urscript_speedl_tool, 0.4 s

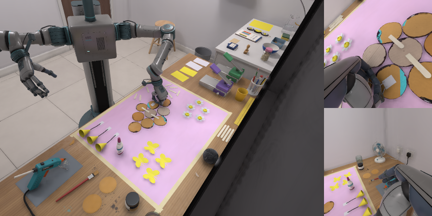R -424 559 653, 67 74 7, 10 0 -99, 93, tips 15 -10 122, 21 103 119, 4 105 123, -13 105 119, -28 101 98. L 41 846 875, -26 95 17, -78 -31 55, 0, tips 17 -41 103, 20 -50 102, 7 -33 70, -8 -29 64, -17 -31 57. Camera 846, 7 71 70, 100 -9 0

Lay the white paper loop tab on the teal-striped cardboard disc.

speedl(in_tool([0.011, 0.021, 0.011, 0.02, -0.02, -0.01]), a=5) # right
rq_move(0) # right
set_thumb([0.000, 0.000, 0.000]) # right
set_index([0.000, 0.000, 0.000]) # right
set_middle([0.000, 0.000, 0.000]) # right
set_ring([0.000, 0.000, 0.000]) # right
set_little([0.000, 0.000, 0.000]) # right
speedl(in_tool([0.000, 0.001, -0.004, 0.00, 0.00, 0.00]), a=5) # left
rq_move(255) # left
set_thumb([-0.003, 0.031, 0.020]) # left
set_index([-0.008, -0.030, 0.024]) # left
set_middle([0.000, -0.005, 0.011]) # left
set_ring([-0.002, -0.002, 0.016]) # left
set_little([0.001, 0.000, 0.013]) # left
